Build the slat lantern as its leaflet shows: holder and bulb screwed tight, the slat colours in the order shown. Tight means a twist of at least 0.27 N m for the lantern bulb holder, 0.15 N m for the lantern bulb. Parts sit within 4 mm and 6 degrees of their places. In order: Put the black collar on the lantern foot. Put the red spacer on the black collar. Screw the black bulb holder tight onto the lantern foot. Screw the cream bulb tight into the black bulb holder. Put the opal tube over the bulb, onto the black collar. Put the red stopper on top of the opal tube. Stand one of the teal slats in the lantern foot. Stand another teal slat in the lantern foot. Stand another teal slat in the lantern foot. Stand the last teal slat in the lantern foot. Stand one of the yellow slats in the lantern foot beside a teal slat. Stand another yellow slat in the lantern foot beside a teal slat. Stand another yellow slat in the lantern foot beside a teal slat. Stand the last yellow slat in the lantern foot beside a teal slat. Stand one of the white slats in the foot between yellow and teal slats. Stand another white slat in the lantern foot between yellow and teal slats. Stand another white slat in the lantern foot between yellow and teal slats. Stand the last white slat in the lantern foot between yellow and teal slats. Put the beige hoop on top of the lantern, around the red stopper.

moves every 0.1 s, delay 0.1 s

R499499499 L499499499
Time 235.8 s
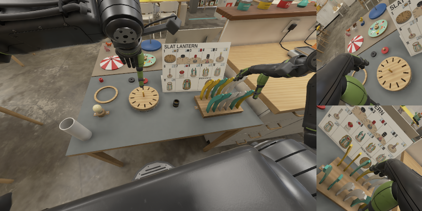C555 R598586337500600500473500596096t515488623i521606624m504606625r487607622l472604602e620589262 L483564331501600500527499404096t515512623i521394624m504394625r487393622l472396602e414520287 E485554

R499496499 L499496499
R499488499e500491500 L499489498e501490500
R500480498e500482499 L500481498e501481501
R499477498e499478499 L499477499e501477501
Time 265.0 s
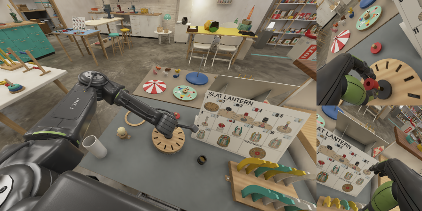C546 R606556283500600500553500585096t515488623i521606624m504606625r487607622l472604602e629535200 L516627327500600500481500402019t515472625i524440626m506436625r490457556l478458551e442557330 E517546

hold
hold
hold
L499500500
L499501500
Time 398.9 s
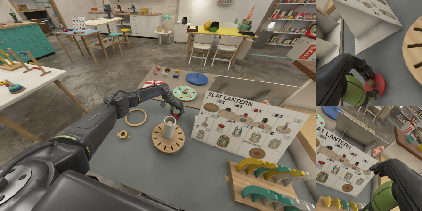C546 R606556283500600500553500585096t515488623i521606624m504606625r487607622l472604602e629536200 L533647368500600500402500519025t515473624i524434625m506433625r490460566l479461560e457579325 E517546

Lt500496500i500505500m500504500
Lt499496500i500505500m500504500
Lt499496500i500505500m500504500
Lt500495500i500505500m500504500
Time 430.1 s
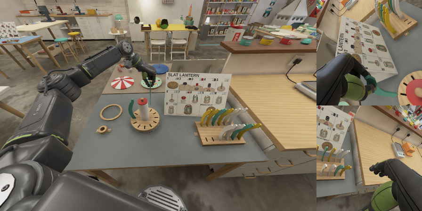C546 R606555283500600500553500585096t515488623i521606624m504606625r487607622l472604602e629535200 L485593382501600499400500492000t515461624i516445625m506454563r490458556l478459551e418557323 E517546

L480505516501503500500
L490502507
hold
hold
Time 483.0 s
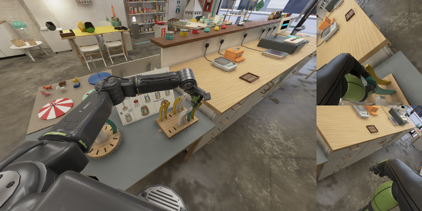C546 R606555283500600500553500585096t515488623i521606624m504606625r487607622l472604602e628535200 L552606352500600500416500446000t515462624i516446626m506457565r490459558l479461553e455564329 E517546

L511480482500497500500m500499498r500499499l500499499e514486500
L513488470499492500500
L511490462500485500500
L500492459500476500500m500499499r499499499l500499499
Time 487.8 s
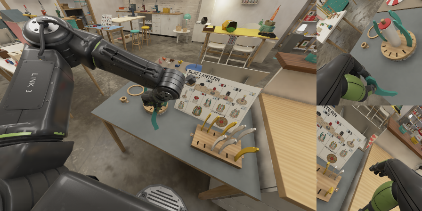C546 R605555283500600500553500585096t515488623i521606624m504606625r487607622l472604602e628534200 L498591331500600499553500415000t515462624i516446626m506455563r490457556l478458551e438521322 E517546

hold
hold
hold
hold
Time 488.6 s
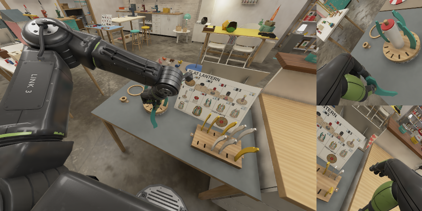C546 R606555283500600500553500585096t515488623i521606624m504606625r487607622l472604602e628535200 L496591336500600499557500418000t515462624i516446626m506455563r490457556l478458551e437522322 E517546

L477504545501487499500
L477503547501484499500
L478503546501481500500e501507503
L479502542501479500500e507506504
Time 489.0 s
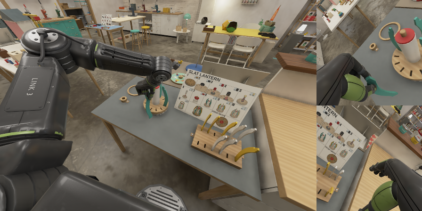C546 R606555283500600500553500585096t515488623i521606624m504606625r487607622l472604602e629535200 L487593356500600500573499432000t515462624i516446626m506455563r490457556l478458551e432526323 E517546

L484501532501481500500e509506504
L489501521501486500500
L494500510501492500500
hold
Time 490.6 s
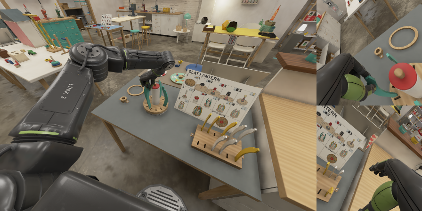C546 R606555283500600500553500585096t515488623i521606624m504606625r487607622l472604602e629535200 L486600382495600499590504457000t515461624i516445626m506455563r490457556l478458551e450536327 E517546

hold
hold
L499499499
L500500497501499500500
L502502496501499501500
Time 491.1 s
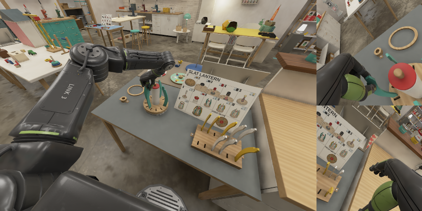C546 R606555283500600500553500585096t515488623i521606624m504606625r487607622l472604602e629535200 L487600381495600500590504457000t515461624i516445626m506455563r490457556l478458551e450536328 E517546

L502502496
L502502496501499501500
L502502496
L501502497
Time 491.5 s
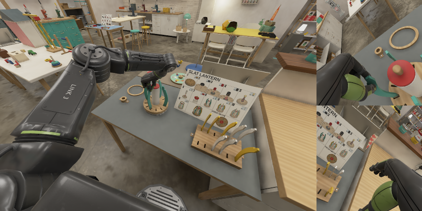C546 R606555283500600500553500585096t515488623i521606624m504606625r487607622l472604602e629535200 L488601380494600501591506458000t515461624i516445626m506455563r490457556l478458551e451536328 E517546

L499502498
L499502499
L499502499e502498499
L499501499
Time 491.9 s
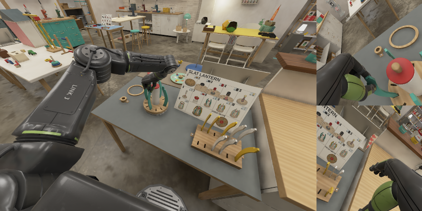C546 R606555283500600500553500585096t515488623i521606624m504606625r487607622l472604602e629535200 L488603380494600501591506458000t515461624i516445626m506455563r490457556l478458551e451537328 E517546

L499501499
L498502499
L498504499
L498504499
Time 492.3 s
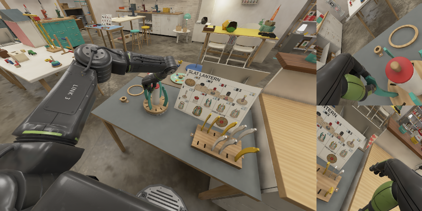C546 R606555283500600500553500585096t515488623i521606624m504606625r487607622l472604602e628535200 L488604380494600501591506458000t515461624i516445626m506455563r490457556l478458551e452537328 E517546

L499504500
L499504500
L499504499t503488495
L498504499501500500500
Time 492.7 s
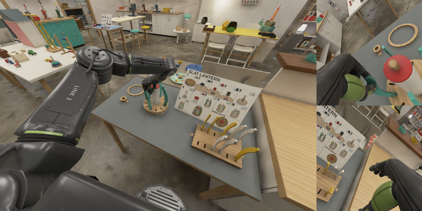C546 R606555283500600500553500585096t515488623i521606624m504606625r487607622l472604602e629535200 L488606380494600501591506458000t515461624i516445626m506455563r490457556l478458551e452538328 E517546

L498504499
L498504499
L499504499
L499499499
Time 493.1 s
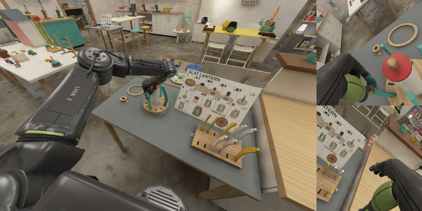C546 R606555283500600500553500585096t515488623i521606624m504606625r487607622l472604602e629535200 L488608380494600502591506459000t515461624i516446626m506455563r490457556l478458551e452539328 E517546

hold
hold
hold
hold
hold
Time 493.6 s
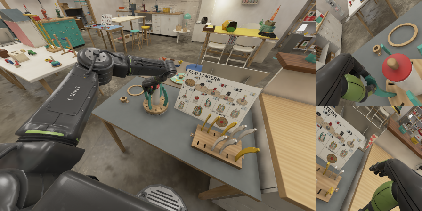C546 R606555283500600500553500585096t515488623i521606624m504606625r487607622l472604602e629535200 L488608380494600501591506459000t515461624i516446626m506455563r490457556l478458551e452539328 E517546

Lt502490497i502511496
Lt501496499i501505499
Lt500501500i500499500
L499498500t500502500i499497500
L498494499t500504500i499495500
L499487499t500507500i499492499m500502503r500501504l501502502
L499477499t500505500i499494499m500501504l500501502
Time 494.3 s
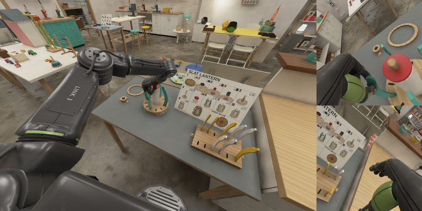C546 R606555283500600500553500585096t515488623i521606624m504606625r487607622l472604602e629535200 L488607380494600501591506458000t515464624i516443626m506455563r490457556l478458551e452539328 E517546

L501470497500503500500m500501508r500502507l500501504
L508470491500511499500i500499500m500500505l500501503
L517472485500520499500r500499503l501503504
L527475478500531500500m500500502r500500502l501502503e491478493
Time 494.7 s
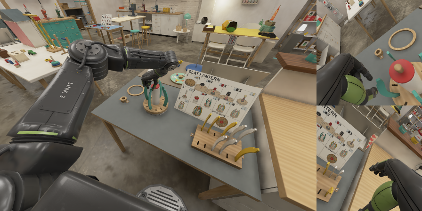C546 R606555283500600500553500585096t515488623i521606624m504606625r487607622l472604602e629535200 L490596378494600502588506452007t515469624i515437625m507456570r490459563l478460555e450533327 E517546

L536479473499540500500m500500502r500500502l501500504e490478492
L540483469499544499500r500501502e490483493
L541486468499545499500m500500502e490489495
L542489468499545499500m500500502e493494497
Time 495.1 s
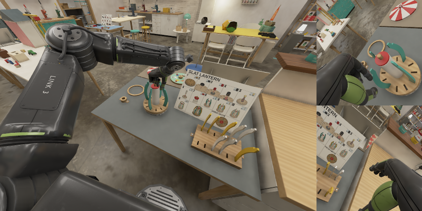C546 R606555283500600500553500585096t515488623i521606624m504606625r487607622l472604602e628535200 L505587368497600504549505413007t515469624i515437625m507456572r490459565l479461559e445524324 E517546

L543492468499544499500e496498499
L543494468499544499500m499500502r500500501e498501500
L544496469499545499500e501504502
L544497469499545499500e505508504
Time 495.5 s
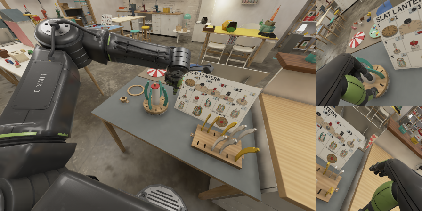C546 R606555283500600500553500585096t515488623i521606624m504606625r487607622l472604602e629535200 L524583354499600503484503401007t515469624i515437625m507456574r490459566l479461560e443522323 E517546

L544498468499545500500e509511505
L544499469499545500500e515512505
L545498469499544499500
L545498470499544499500
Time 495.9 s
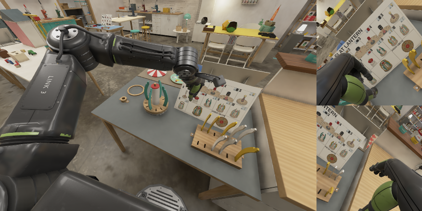C546 R606555283500600500553500585096t515488623i521606624m504606625r487607622l472604602e629535200 L544583340500600502425501433007t515469624i515437625m506457575r490459566l479461560e448525325 E517546

L545498470499544500500
L545497470500544501500
L543497471500542500500
L534497477500533500500
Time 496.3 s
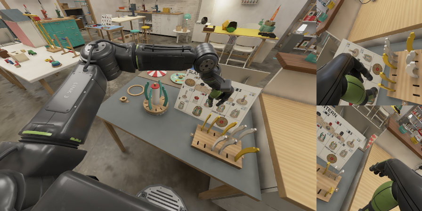C546 R606555283500600500553500585096t515488623i521606624m504606625r487607622l472604602e628534200 L563582326500600501400500493007t515469624i515437625m506457575r490459566l479461560e463535326 E517546

L522497484500522500500
L509498491500512499500
hold
hold
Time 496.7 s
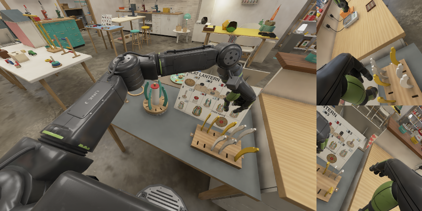C546 R605555283500600500553500585096t515488623i521606624m504606625r487607622l472604602e628534200 L574581319500600500404500530007t515469624i515437625m506457575r490459566l479461560e476542324 E517546

hold
hold
L500499499
B498498495
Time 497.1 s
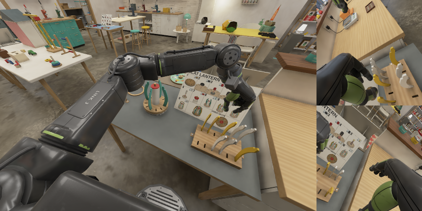C546 R606555283500600500553500585096t515488623i521606624m504606625r487607622l472604602e628534200 L574581319501600500405501530007t515469624i515437625m506457575r490459566l479461560e476542324 E517546

B494492481
B488484464
B484479451
B483478450
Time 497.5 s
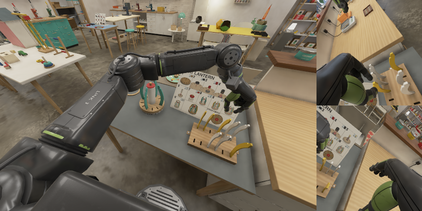C547 R606555282501600500553500585096t515488623i521606624m504606625r487607622l472604602e630535198 L575581318501600499405501530007t515469624i515437625m506457575r490459566l479461560e478542322 E517546

B485482458
B491489475
hold
hold
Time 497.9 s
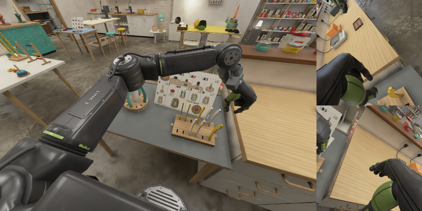C546 R605555284499600501553499585096t515488623i521606624m504606625r487607622l472604602e626534203 L573581320500600501405500530007t515469624i515437625m506457575r490459566l479461560e474542326 E517546

hold
hold
hold
hold
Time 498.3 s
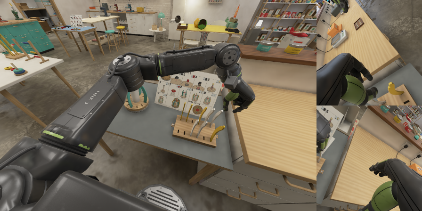C547 R606555283501600500553500585096t515488623i521606624m504606625r487607622l472604602e629534199 L574581319501600499405501530007t515469624i515437625m506457575r490459566l479461560e477542323 E517546

hold
L496499501500500500500
hold
hold
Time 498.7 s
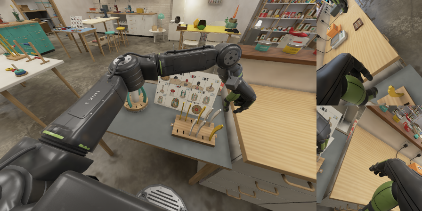C546 R605555283500600500553500585096t515488623i521606624m504606625r487607622l472604602e628534201 L574581319500600500405500530007t515469624i515437625m506457575r490459566l479461560e476542324 E517546

L500504498
L500511497
L500520498
L499526500
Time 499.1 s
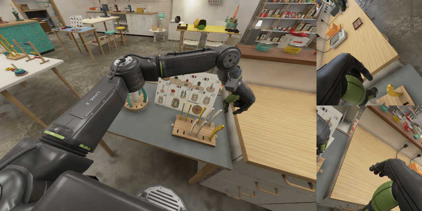C546 R606555283500600500553500585096t515488623i521606624m504606625r487607622l472604602e628534200 L574583319500600500405500530007t515469624i515437625m506457575r490459566l479461560e477543324 E517546

L499529500500501500500
L499530500
L499529499e501512500
L499527499e501511500
